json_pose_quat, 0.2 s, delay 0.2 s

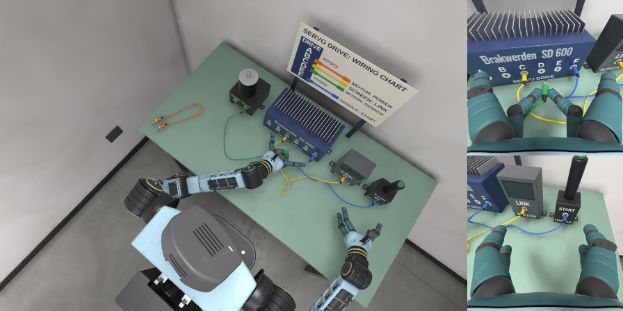R 480 -359 144, 83 19 -53, 22 -98 0, 112, tips 19 -66 131, 19 66 131, -19 66 131, -19 -66 131. L 547 5 114, 88 -16 -45, -17 -99 1, 112, tips 19 86 120, 19 -86 120, -19 -12 134, -19 11 133. Base. Camera 128 -60 1187, 24 20 -95, 62 -78 0
{"right": {"position": [0.480, -0.359, 0.144], "rotation": [0.054, -0.869, -0.096, -0.482], "gripper": 0.112, "thumb": [0.019, -0.066, 0.131], "index": [0.019, 0.066, 0.131], "middle": [-0.019, 0.066, 0.131], "ring": [-0.019, -0.066, 0.131]}, "left": {"position": [0.547, 0.005, 0.114], "rotation": [0.048, 0.849, -0.071, 0.521], "gripper": 0.112, "thumb": [0.019, 0.086, 0.120], "index": [0.019, -0.086, 0.120], "middle": [-0.019, -0.012, 0.134], "ring": [-0.019, 0.011, 0.133]}, "base": [0.000, 0.000, 0.000]}

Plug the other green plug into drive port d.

{"right": {"rotation": [0.054, -0.869, -0.097, -0.482]}, "left": {"position": [0.579, 0.000, 0.074], "rotation": [-0.005, 0.811, 0.004, 0.585], "thumb": [0.019, 0.085, 0.121], "middle": [-0.019, 0.003, 0.127], "ring": [-0.019, -0.004, 0.127]}}
